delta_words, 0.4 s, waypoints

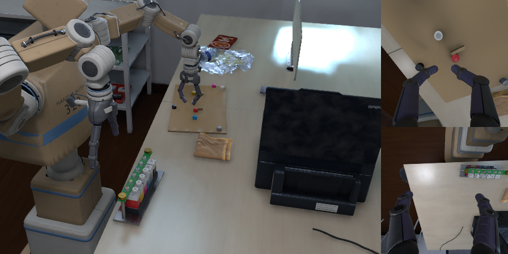R -205 708 989, 0 100 0, 24 0 97, 126, tips 0 -74 146, 0 74 147. L 16 1034 1799, -1 100 -1, 88 0 -47, 27, tips 0 22 146, 0 -21 147. Base. Camera 1094, 1 55 84, 100 -2 0

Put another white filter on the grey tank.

R right 0t500500500i500500500 L right 18 down 12 away 63 tipaway 1 ccw 11 close 1t500500500i500500500
